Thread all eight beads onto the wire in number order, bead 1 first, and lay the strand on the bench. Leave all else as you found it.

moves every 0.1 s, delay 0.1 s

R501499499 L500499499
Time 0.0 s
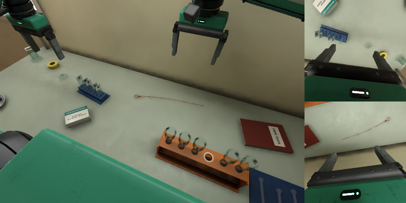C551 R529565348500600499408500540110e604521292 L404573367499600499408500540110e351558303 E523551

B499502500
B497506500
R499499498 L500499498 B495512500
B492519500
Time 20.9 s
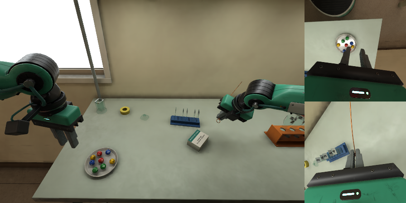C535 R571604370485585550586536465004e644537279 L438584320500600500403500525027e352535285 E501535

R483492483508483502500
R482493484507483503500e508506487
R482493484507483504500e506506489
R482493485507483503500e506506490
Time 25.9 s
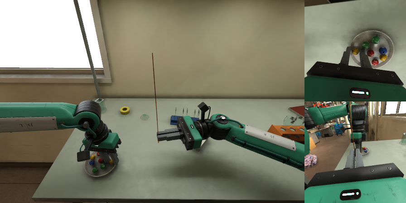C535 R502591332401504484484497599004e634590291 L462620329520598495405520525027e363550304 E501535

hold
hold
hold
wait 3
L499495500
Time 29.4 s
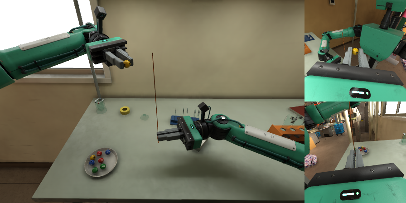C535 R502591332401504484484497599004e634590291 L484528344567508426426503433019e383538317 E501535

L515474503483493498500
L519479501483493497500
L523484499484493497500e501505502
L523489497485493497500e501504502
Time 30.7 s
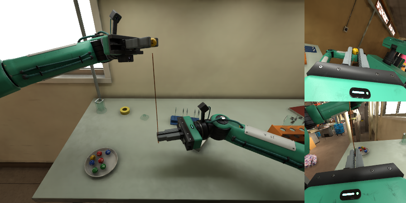C535 R502592332401504484484497599004e634591291 L499518343578476442437478425019e383542318 E501535

L499503494506500501500
L499504495504500501500
L499504497
L499504498
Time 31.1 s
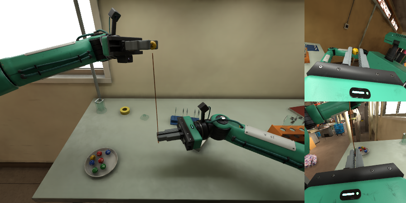C535 R502592332401504484484497599004e634591291 L499520342578482440438482424019e383541318 E501535

L500503498
L500503498
L500503498
L500503498
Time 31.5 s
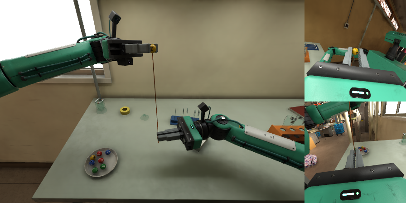C535 R502592332401504484484497599004e634591291 L499521342578482440438482424019e382542317 E501535

L500502498
hold
hold
hold
L500508497
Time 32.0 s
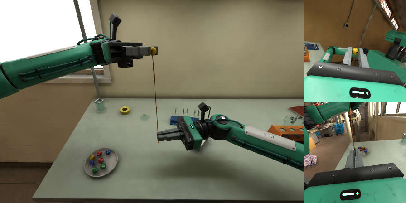C535 R502592332401504484484497599004e634591291 L499523341578482440438482424019e382542318 E501535

L501517495e499508501
L501526494499500500500e498512501
L502533492e499515502
L502536491e499517502
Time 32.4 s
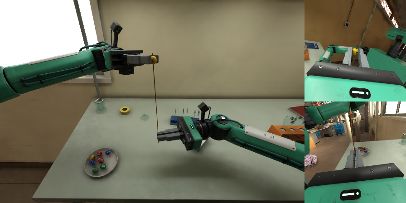C535 R502592332401504484484497599004e634591291 L500530340578482441438482424019e381545317 E501535

L503537491e498518501
L503538491502500500500e500517502
L502538491503500500500e501515502
L502538492504500501500
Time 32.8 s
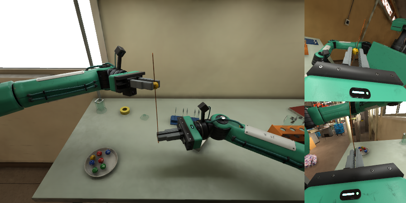C535 R502592332401504484484497599004e634591291 L501548336578482440438483424019e380554318 E501535

L502538493505500502500
L502534494506500501500
L502529495506500501500
L501523496505500501500e503506502
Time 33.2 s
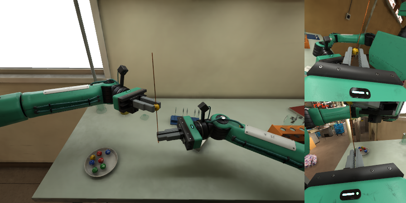C535 R502591332401504484484497599004e634590291 L502563334579487439438487422019e380559318 E501535

L501518497504500501500e503502502
L500511498
hold
hold
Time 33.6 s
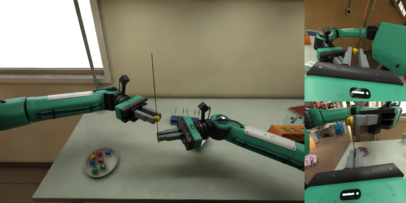C535 R502591332401504484484497599004e634590291 L503571333579492439438491422019e380561318 E501535

hold
hold
L501507498501500500500
L501515497502500500500
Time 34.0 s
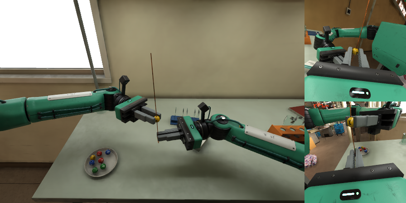C535 R502591332401504484484497599004e634590291 L503571333579492439438491422019e380561318 E501535

L501519498502500500500
L501518498503500501500
L501516498
L500514498502500500500e502504501
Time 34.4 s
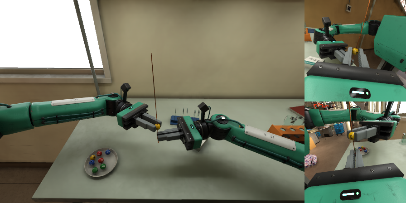C535 R502591332401504484484497599004e634590291 L503580332579495439438493422019e381565319 E501535

L500508499
L500502499
hold
hold
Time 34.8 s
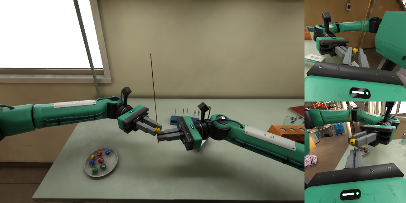C535 R502592332401504484484497599004e634591291 L503583332579495438438494422019e382566319 E501535

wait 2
L499499499500500500510
L499499499500500500508
hold
L500499499
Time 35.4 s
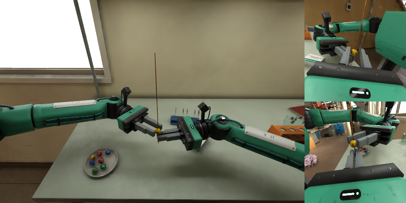C535 R502592332401504484484497599004e634591291 L503583332579495438438494422027e381566319 E501535

L497499501502500500500
L491500505505502501500
L483502508508504502500
L478504510512505502500
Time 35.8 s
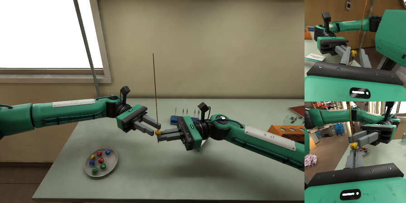C535 R502592332401504484484497599004e634591291 L501583334577499437437497423027e381564319 E501535

L477505508515506502500
L480506504516507503500e501487501
L483507500517508503500e503485502
L484507498517508503500e500487500
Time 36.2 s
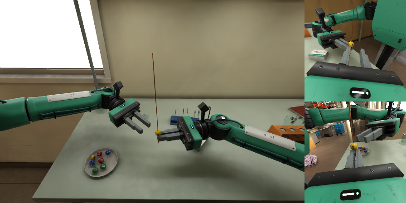C535 R502592332401504484484497599004e634591291 L492586337571516432430512430027e380559318 E501535

L485507497517508503500e498488498
L486507496517508503500e498487498
L487508496517508503500e497488497
L487506496517508503500e499487498
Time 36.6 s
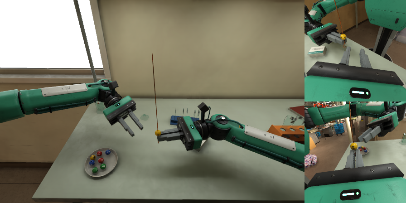C535 R502592332401504484484497599004e634591291 L486590337563535430422524442027e379555317 E501535

L487507496517508503500e496490496
L487507497517507503500e496490496
L486507497517507503500e495489495
L486507497517508503500e494490494
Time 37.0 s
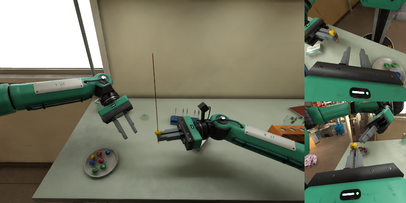C535 R502592332401504484484497599004e634591291 L480593336552557437415535461027e376548314 E501535

L487506498517508503500e496489495
L487506498517508503500
L486507498517507503500
L486507498517507503500
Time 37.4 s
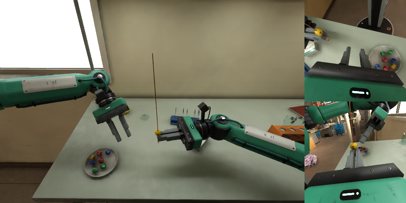C535 R502592332401504484484497599004e634591291 L474596335544572446410538478027e373544312 E501535

L487506498517508503500
L487505499517508503500e494490492
L487506499517507503500
L487506499517507503500
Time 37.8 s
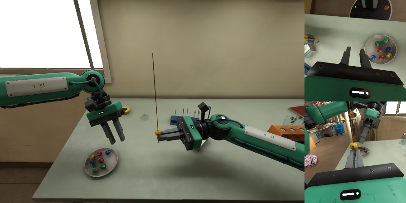C535 R502592332401504484484497599004e634591291 L468599335534587465407537501027e368540306 E501535

L487505499517508503500
L487504500517508503500
L488505499516507503500
L488505499516507503500e490496488
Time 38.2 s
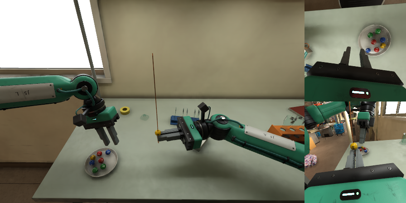C535 R502592332401504484484497599004e634591291 L462602335528595485407530521027e363539301 E501535

L488505500517508503500e489496487
L488505500517508503500e490499488
L489507500517507503500
L490508502517507503500
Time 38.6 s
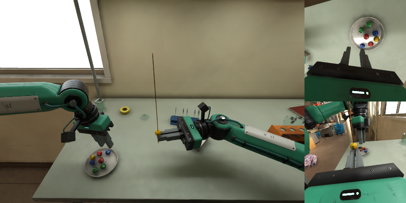C535 R502592332401504484484497599004e634591291 L458604335524597504409521536027e359538297 E501535

L493511503517507503500
L495515503516507503500
L498515504513506502500
L500513503509504502500
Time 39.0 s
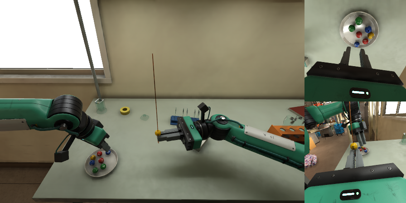C535 R502592332401504484484497599004e634591291 L454611337522593528414505550027e355542293 E501535

L501508502506502501500
L501503500
L500500499
hold
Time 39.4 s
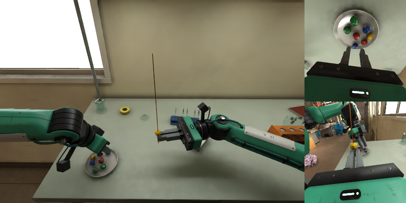C535 R502592332401504484484497599004e634591291 L455614338522591535415500553027e355543293 E501535

hold
L502506501
L503514503e506503508
L503515504
L503511503
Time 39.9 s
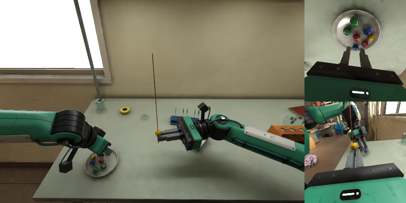C535 R502592333401504484484497599004e634591291 L455617339521591534415500553027e357544295 E501535

L502506501
hold
hold
hold
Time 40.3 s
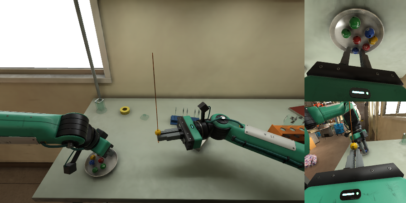C535 R502591332401504484484497599004e634590291 L456620340521591534415500553027e358545297 E501535

L500499499500500500488
hold
hold
hold
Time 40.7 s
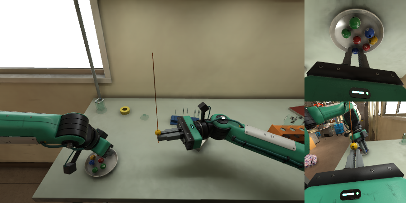C535 R502591332401504484484497599004e634590291 L456620340522591534415500553019e358545297 E501535

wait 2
L500497499
L499493498
L499486496
L499478494499499500500
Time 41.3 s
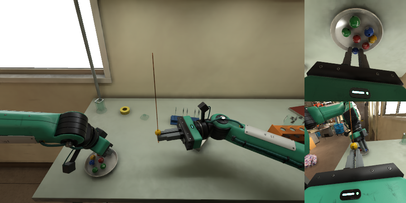C535 R502591332401504484484497599004e634590291 L456617339522591534415500553019e357544295 E501535

L500474495496498500500
L502473497493497500500
L504473500490495500500e509482505
L507474501487493500500
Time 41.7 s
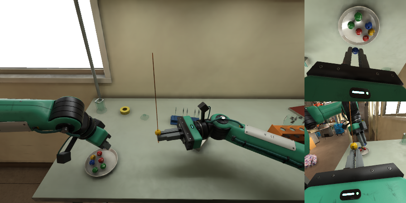C535 R502591332401504484484497599004e634591291 L456607338520594528413504549019e357540294 E501535

L509473501486492500500
L510473501485491500500
L511471502484491499500
L511470502484492499500
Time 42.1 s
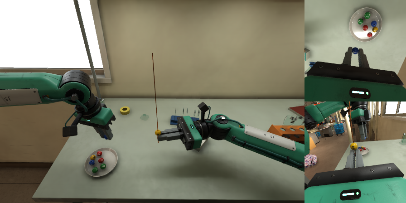C535 R502591332401504484484497599004e634591291 L460595339518598509408514536019e363532299 E501535

L510471502484492500500e517487512
L510471502484491500500e518487512
L511470502485491500500e518490512
L511470502485491500500e518492512
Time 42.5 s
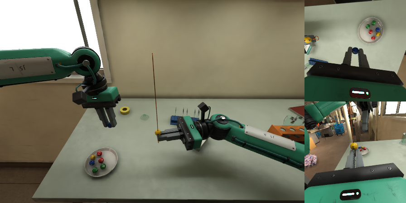C535 R502591332401504484484497599004e634591291 L464583340519597487404521519019e370527303 E501535

L511470502484491500500e518493512
L511470502484492499500e518494512
L511470502484492499500e518494511
L511470502484491500500
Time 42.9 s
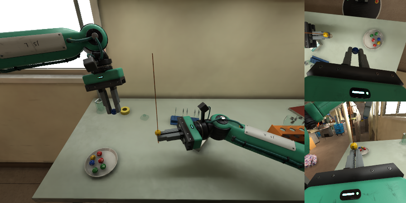C535 R502592332401504484484497599004e634591291 L469570342522592467403524501019e378524308 E501535

L511470502485491500500
L511469502485491500500
L511469502484491499500
L511469503484491499500e518496509
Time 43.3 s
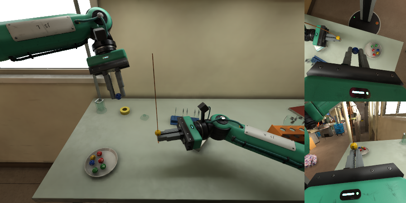C535 R502592332401504484484497599004e634591291 L475555343529580447404521480019e387521313 E501535

L511469503485492500500e519495508
L512468503485492500500e518497508
L512469503484491499500e517499508
L511469503484491499500
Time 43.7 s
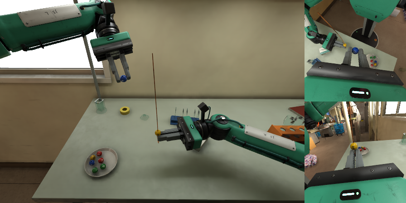C535 R502592332401504484484497599004e634591291 L480543345536567435407516465019e392519315 E501535

L511469503484491500500
L513470502484491500500
L515473501485491499500
L515475499485491499500e510499505
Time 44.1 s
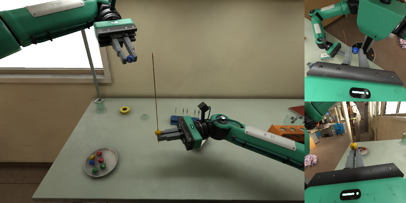C535 R502591332401504484484497599004e634590291 L485529346545550426413505450019e398519318 E501535

L517479496484491499500
L521483492484491500500
L522489491485492500500
L521493490487493499500
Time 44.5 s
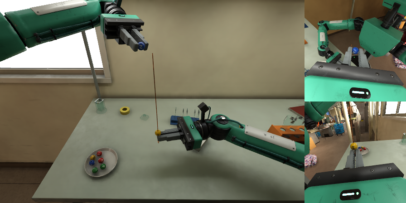C535 R502592332401504484484497599004e634591291 L495521344556530423421490439019e401519319 E501535

L517496490490494499500
L511498492494496499500
L506499495497498500500e501500500
L502500498499499500500e502498500
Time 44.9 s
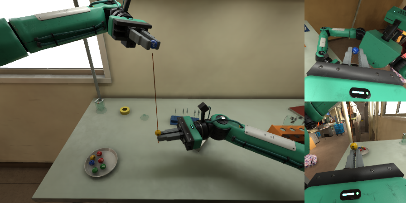C535 R502592332401504484484497599004e634591291 L500520341561521424425484436019e399521319 E501535

L500499499
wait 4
L499499498
hold
hold
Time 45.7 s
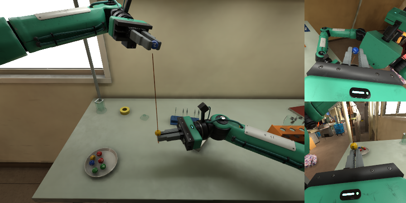C535 R502592332401504484484497599004e634591291 L501520341561521424425484435019e399520319 E501535

hold
L497500498501500500500
L495501498502500501500
L495501498503500501500
L497501498
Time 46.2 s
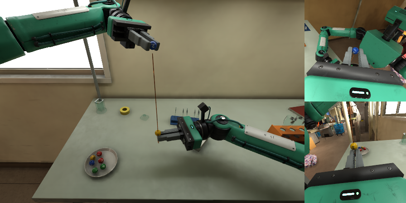C535 R502592332401504484484497599004e634591291 L499521341561523424425485435019e399520318 E501535

L499502498
L500503498
L500504498
L499504498
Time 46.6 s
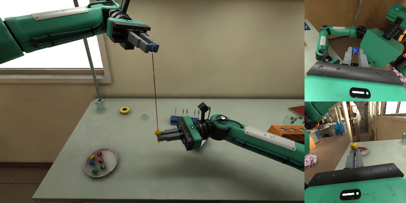C535 R502592332401504484484497599004e634591291 L499522341561524425425485435019e398520318 E501535

L499503498
L500503498
L500502498
hold
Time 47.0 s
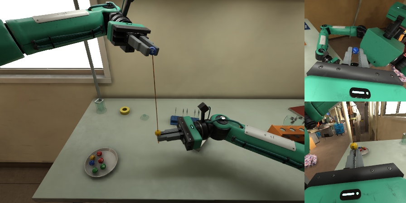C535 R502592332401504484484497599004e634591291 L499524341561524424425485435019e397521318 E501535

hold
L500509497499500500500
L501520495498500500500
L501531493497500499500e495515504
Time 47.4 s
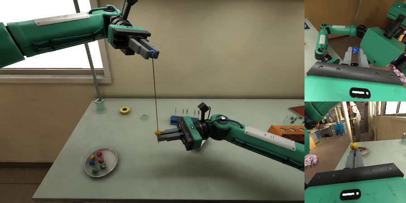C535 R502592332401504484484497599004e634591291 L499527340561523424425485435019e397522318 E501535

L502537492498500499500e495516504
L502541491e495518505
L502542491e496518505
L502542491502500501500e497516504
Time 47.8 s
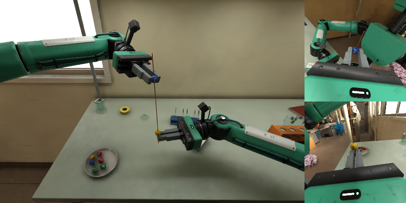C535 R502592332401504484484497599004e634591291 L501546336561521424425484436019e393530320 E501535

L503543491503500501500e498516504
L503543491505500501500e499514504
L502543493507500501500e499512503
L501539495508499501500e500510503
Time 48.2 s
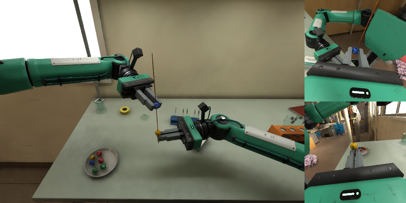C535 R502592332401504484484497599004e634591291 L502563333561526425425486435019e392535321 E501535

L501535496507499502500e501509503
L501528497506500502500e502508503
L501521497504500501500e501507502
L500512498e502505502
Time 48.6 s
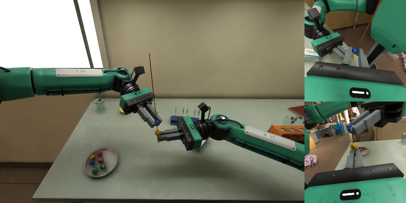C535 R502592332401504484484497599004e634591291 L503577332561534428426491433019e392539322 E501535

hold
hold
hold
L499499499500500500510
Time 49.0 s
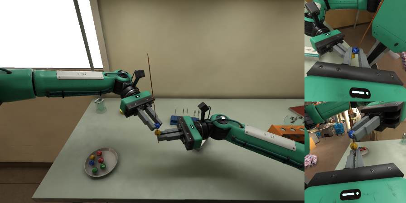C535 R502591332401504484484497599004e634590291 L503579332561534429426492433019e392539322 E501535

L499499499500500500504
hold
hold
L499499500
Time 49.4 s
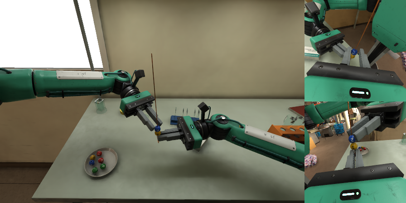C535 R502591332401504484484497599004e634590291 L503579332561534429426492433023e392539322 E501535

L495497504501500501500
L489496509503499503500
L481496514505498506500
L475499515506498509500
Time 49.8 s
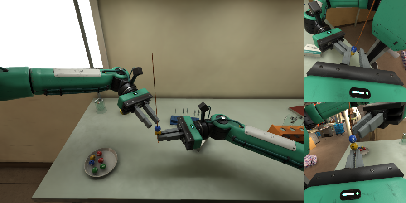C535 R502591332401504484484497599004e634590291 L499578335561538430427491432023e391538321 E501535

L472505510508497512500e492480490
L472511504509496514500e490477487
L473513499510496515500e490478486
L473515498510496515500e490481486
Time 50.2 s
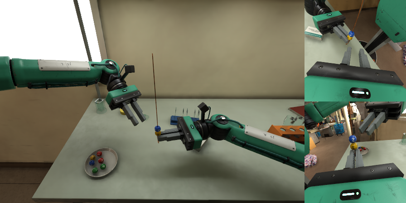C535 R502592332401504484484497599004e634591291 L486583340554560441434486426023e385528315 E501535

L473516497510497515500e492482487
L473516497510497515500e494481487
L473516497510496515500
L473515497510496515500e493488488
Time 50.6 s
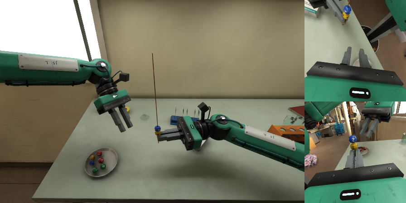C535 R502592332401504484484497599004e634591291 L475590339542578454442484420023e381519308 E501535

L473515497510496515500e491494490
L473515497510497515500e491498492
L473515497510497515500e491500493
L473515498510496516500e491501493
